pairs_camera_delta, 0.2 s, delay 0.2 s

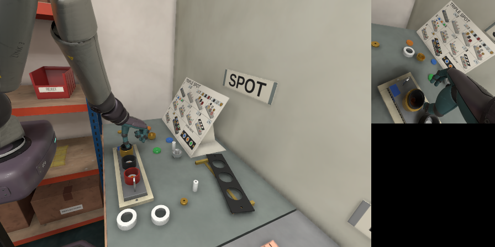R -206 75 702, -6 90 44, 64 -31 70, 52, tips 15 13 124, 24 80 125, 6 80 126, -10 40 62, -22 40 55. Base. Camera 472, 7 -90 -43

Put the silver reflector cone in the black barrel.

position x=+99 y=+9 z=+24 rotation rx=-0.1 ry=+5.1 rz=+2.3 grip=+1 thumb thumb_x=+0 thumb_y=+0 thumb_z=+0 index index_x=+0 index_y=+0 index_z=+0 middle middle_x=+0 middle_y=+0 middle_z=+0 ring ring_x=+0 ring_y=+0 ring_z=+3 little little_x=+0 little_y=+0 little_z=+2 | base forward=+0 left=+0 turn_left=+0.0
